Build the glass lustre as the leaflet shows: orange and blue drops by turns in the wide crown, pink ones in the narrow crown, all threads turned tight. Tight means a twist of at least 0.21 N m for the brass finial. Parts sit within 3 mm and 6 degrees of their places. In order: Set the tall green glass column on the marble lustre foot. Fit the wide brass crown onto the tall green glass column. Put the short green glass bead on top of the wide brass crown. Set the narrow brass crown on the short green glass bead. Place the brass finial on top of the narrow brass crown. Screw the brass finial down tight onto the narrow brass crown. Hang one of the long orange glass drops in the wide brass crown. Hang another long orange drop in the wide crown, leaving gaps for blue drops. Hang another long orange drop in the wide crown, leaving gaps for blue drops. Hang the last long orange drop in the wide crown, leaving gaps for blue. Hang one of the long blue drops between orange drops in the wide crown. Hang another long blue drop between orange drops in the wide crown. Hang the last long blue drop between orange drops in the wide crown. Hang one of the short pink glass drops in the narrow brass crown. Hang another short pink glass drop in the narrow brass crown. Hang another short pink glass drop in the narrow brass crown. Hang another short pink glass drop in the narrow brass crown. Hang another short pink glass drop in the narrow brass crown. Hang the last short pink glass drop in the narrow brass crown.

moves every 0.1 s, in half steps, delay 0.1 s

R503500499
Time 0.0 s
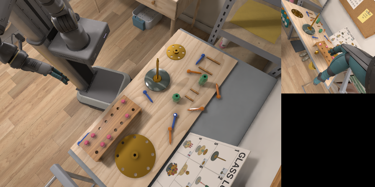C567 R409632324500600500595500468081t513490603i518589604m503590605e391584407

B504500497
B513499488
B527497477
B540494466
B551492457
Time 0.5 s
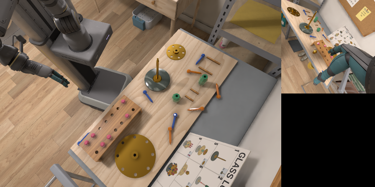C567 R411632320500600500593500464081t513490603i518589604m503590605e396584404

B558491449
B563491445
B564490443
B563490445
B559491449
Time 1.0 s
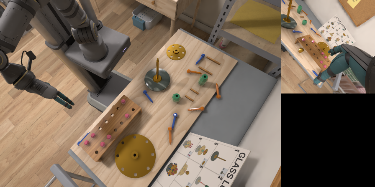C567 R419632300500600500585500447081t513490603i518589604m503590605e419584387

B551493455
B541495464
B529496475
R497498503 B515498487
hold
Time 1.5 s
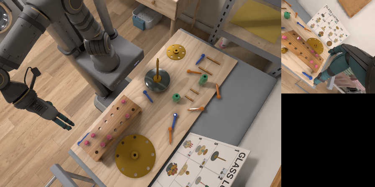C567 R423632284500600500577500436081t513490603i518589604m503590605e435584369

hold
hold
hold
hold
hold
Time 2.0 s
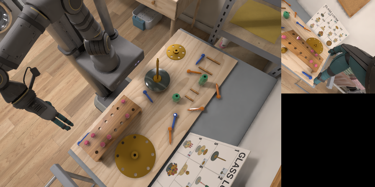C567 R422632285500600500577500436081t513490603i518589604m503590605e436584368

hold
hold
Ri501500500
Rm501500500
Ri502500500m502500500
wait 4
R504500499i500499500
R519504506t500506501i500491501m500494500
R540512513t500511501i500486501m500488500
R576522526503496497500t500512501i500487500m500488500
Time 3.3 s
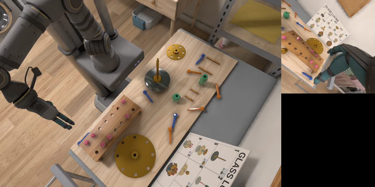C567 R424632286500600500577500436079t513493604i520583605m505586605e436584369

R606530537506492494500t500511500i500495500m500488500
R628536546512488489500t500504500i500496500m500495500
R638540549517484486500t500502500i500499500m500499500
R644544549522478482500t500507500i500494500m500497500
R645544547525476481500t500502500i500499500m500498500
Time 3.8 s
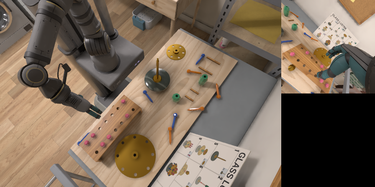C567 R449640295506600508582499443057t513504605i520573605m505574605e437583379

R645544547527476481500t500506500i500497500m500496500
R645546545526476483500t500499500i500502500m500499500
R647548546526478485500
R648548544526480485500m500501500
R647546546525484487500
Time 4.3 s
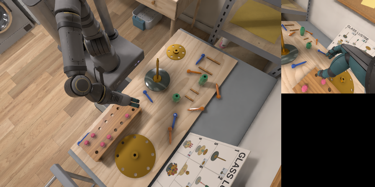C567 R482650306515594529591498458051t513508605i520572605m505571605e438583375

R647548546524486489500
R647546546521488492500
R649546546516490495500
R649542546507494498500
R651540547502496501500
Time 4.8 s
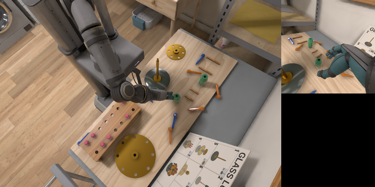C567 R515660318517587546595499468052t513507605i520572605m505572605e446585363

R651536547497498501500
R653532548
R648528548496502501500
R641522546
R612516537
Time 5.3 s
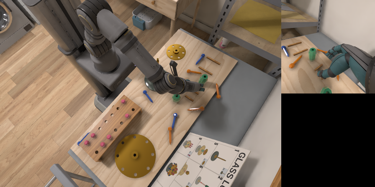C567 R548668329514588545595501469052t513507605i520572605m505572605e460590355

R581512528
R544508514
hold
hold
hold
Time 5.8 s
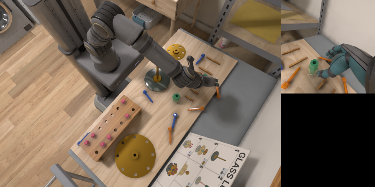C567 R562671334515588545595500469052t513507605i520572605m505572605e469595353

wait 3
R499498497
hold
hold
R502514507
R503532516
R506550527
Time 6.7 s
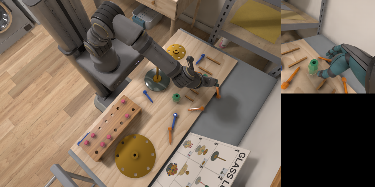C567 R562672334515588544595500469052t513507605i520572605m505572605e469595353

R508556530500502500500
R508554530
R505546525t500502500i500497500m500497500
R505534518t500508500i500492500m500492500
R502524513t500511500i500488500m500488500
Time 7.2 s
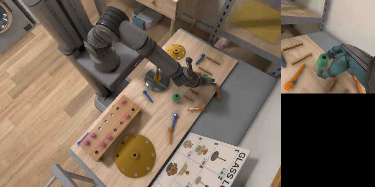C567 R564683341515588544595500468050t513508605i520571605m505570605e472598350

R502514507t500511500i500488500m500489500
Rt500502500i500499500m500499500
Rt500505499i500499500m500499499
Rt501511497i499496499m500496498
Rt501514497i499493499m500494498
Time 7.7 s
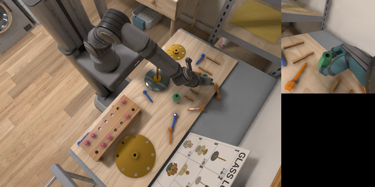C567 R564686342515588544595500468032t513517605i520562606m505562605e473599349

Rt501512497i499493498m500494498
Rt501514497i499490498m500491498
hold
Rt501515497
R501496498
